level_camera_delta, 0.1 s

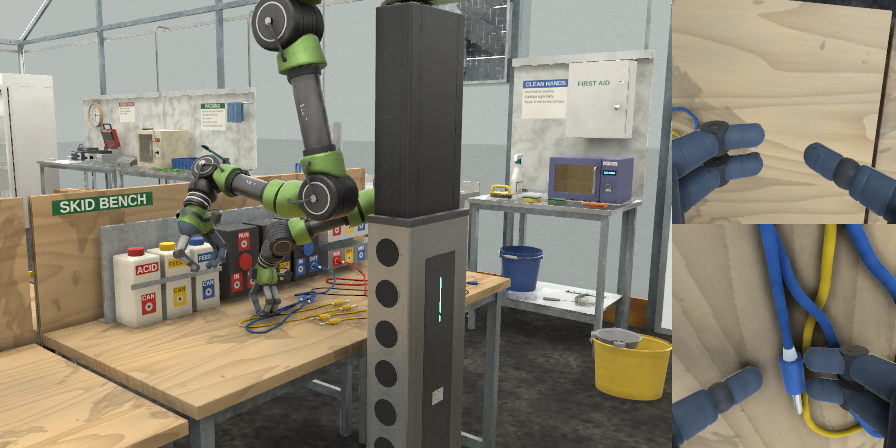R -210 541 1749, -7 99 -14, 58 -7 -81, 28, tips 0 -23 130, 12 22 131, -12 22 131. L -307 342 1455, 20 97 -17, -66 0 -75, 27, tips 0 22 130, 12 -21 131, -12 -21 131. Base. Camera 546, 0 16 99, 100 0 0

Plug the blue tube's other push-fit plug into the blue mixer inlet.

R498495504500500500499t500500500i500501500m500500500 L500500500500500500501t500500500i500500500m500500500 B500500500
